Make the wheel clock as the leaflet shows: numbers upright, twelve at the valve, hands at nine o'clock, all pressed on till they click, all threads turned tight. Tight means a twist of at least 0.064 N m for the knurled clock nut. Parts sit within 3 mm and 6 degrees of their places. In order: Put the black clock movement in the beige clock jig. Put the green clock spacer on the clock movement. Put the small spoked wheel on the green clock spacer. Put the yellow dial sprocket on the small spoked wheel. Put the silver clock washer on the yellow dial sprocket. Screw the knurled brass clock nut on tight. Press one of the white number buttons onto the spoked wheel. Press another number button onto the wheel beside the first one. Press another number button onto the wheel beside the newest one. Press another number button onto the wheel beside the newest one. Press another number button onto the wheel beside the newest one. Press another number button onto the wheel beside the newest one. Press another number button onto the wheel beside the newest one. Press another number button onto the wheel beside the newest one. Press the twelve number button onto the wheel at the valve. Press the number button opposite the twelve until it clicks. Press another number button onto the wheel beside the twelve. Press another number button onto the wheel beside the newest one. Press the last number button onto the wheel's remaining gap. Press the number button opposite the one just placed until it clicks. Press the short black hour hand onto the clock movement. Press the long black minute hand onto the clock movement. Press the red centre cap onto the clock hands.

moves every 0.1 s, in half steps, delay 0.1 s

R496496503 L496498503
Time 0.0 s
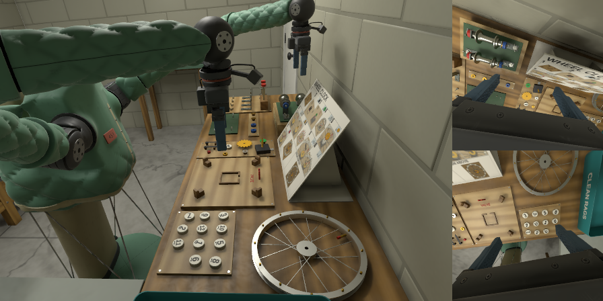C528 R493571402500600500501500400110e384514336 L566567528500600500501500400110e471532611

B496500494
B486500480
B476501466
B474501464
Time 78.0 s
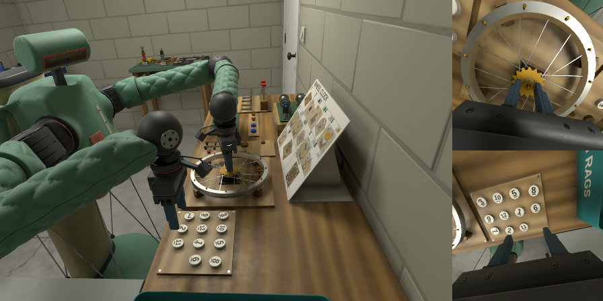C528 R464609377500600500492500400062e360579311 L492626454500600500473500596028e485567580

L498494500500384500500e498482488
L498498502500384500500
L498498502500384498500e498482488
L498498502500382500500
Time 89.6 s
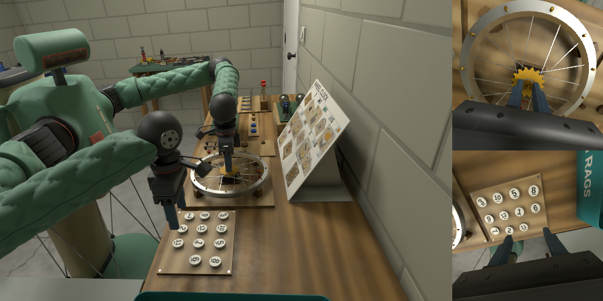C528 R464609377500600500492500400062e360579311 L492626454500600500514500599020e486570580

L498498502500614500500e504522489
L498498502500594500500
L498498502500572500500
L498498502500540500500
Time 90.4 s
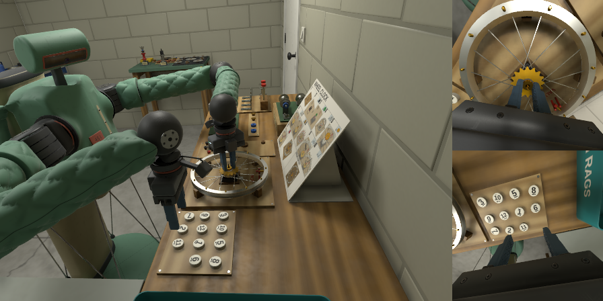C528 R464609377500600500492500400062e360579311 L492626454500600500589500545020e486574580

L498498502500498500508
L498498502500500500500
hold
L498496502500496500500
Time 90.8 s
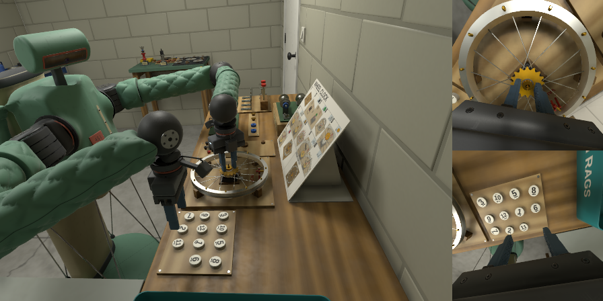C528 R464609377500600500492500400062e360579311 L492627454500600500589500545028e486574580

L498496502500474500500e501496492
L498496502500448500500
L498496500500418498500
L496498501500398498500e500494490
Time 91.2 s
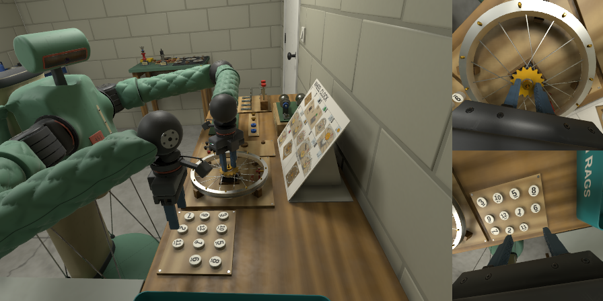C528 R464609377500600500492500400062e360579311 L492626454500600500575500566028e486573580

L496498503500390500500e499488494
L498496502498388500500
L498496502498388500500e499488494
L498496502500390500500
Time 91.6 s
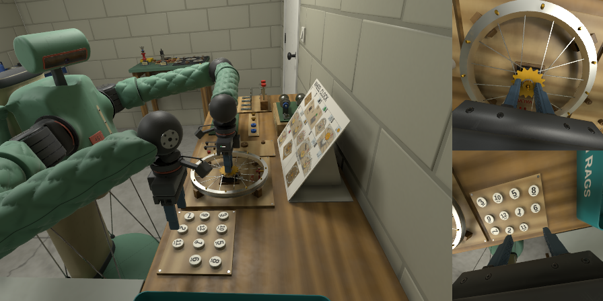C528 R464609377500600500492500400062e360579311 L492627454500600500505500600028e486570580

L498496502500390500500e500486486
L498498502500390500500
L498496502500388500500e498486490
L498498502500386500500
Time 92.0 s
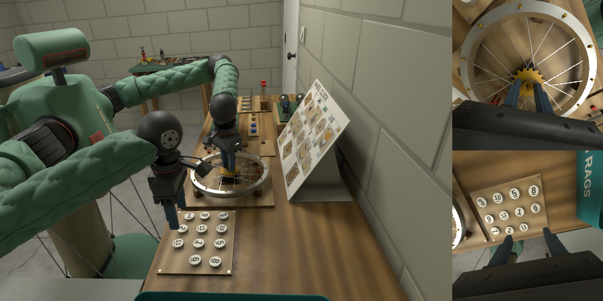C528 R464609377500600500492500400062e360579311 L492627454500600500432500573028e485566580

L498496500500388500500e498482488
L498498502500388500500
L498496502500388500500e498482486
L496498503500386500500
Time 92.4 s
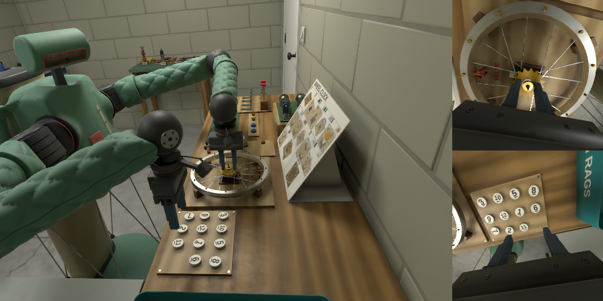C528 R464609377500600500492500400062e360579311 L492627454500600500400500502028e484561580

L498496500500386498500e496478489
L498496502500384498500
L498496502498386500500e496478489
L496496503498384500500
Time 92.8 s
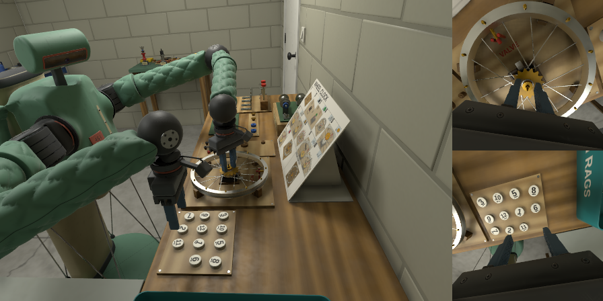C528 R464609377500600500492500400062e360579311 L492627454500600500431500428028e483555579

L498496502500382500500e495476483
L498498502500382500500
L498496502500390500500e493474485
L498496502500410500500
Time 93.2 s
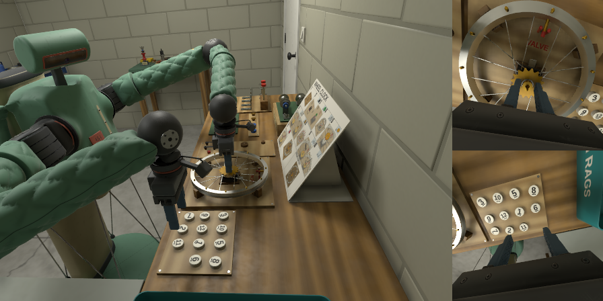C528 R464609377500600500492500400062e360579311 L492627454500600500508500400028e481549578

L498496502500436500488
L498498502498468500500
L498498502
hold
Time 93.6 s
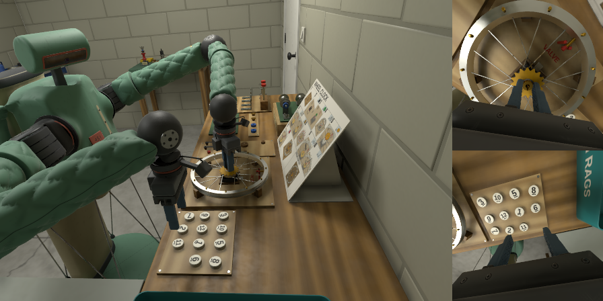C528 R464609377500600500492500400062e360579311 L492626454500600500545500411020e480545578

L498498502500510498500
L498498502500530498494e506514489
L498498502500556500500
L498498502500584500500e511532494
